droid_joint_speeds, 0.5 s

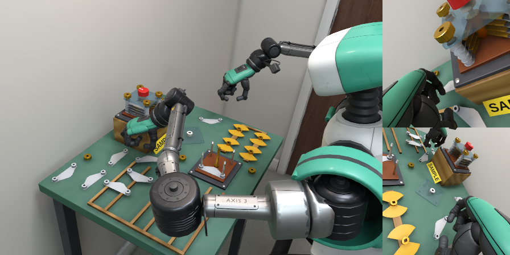R joints 103 88 -83 125 96 -58 -3, 467 -261 103, 2 1 -100, 77 63 2, 15, tips 18 26 107, 17 68 108, 6 44 74, -10 40 66, -21 39 59. L joints 93 30 -79 97 41 -91 77, 616 85 54, 5 6 -100, -96 -27 -7, 15, tips 17 -26 106, 17 -68 107, 6 -43 74, -10 -40 66, -21 -39 60. Torso joints 166. Base. Camera 127 748 709, 36 -74 -57, -87 -48 8

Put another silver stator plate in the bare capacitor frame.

[0.00, 0.00, 0.00, 0.00, 0.00, 0.00, 0.00, 0.84, 0.000, 0.000, 0.000, 0.000, 0.000, 0.000, 0.000, 0.000, 0.000, 0.000, 0.000, 0.000, 0.000, 0.000, 0.000, -0.01, 0.03, -0.05, 0.02, 0.00, 0.06, 0.04, 0.85, 0.000, 0.000, 0.000, 0.000, 0.000, 0.000, 0.000, 0.000, 0.000, 0.000, 0.000, 0.000, 0.000, 0.000, 0.000, 0.000, 0.000, 0.000, 0.000]
